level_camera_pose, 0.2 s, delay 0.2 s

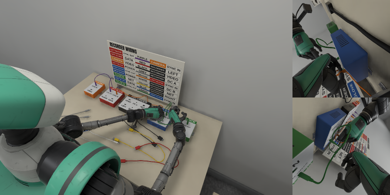R 201 773 670, 61 7 79, -79 0 61, 11, tips 17 28 106, 18 65 108, 7 43 74, -10 40 66, -21 39 60. L 81 842 750, 48 20 86, -87 -2 49, 0, tips 18 -36 106, 19 -54 108, 6 -45 63, -10 -43 56, -22 -42 51. Base. Camera 917, -1 70 71, 100 1 0
R550693417561507579421500561011t500500500i500500500m500500500r500500500l500500500 L520710437548520586413498549000t500500500i500500500m500500500r500500500l500500500 B500500500

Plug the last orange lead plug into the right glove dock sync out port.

Rt500501501 L520712437548520586413498549000t503482490i504517487r500499500
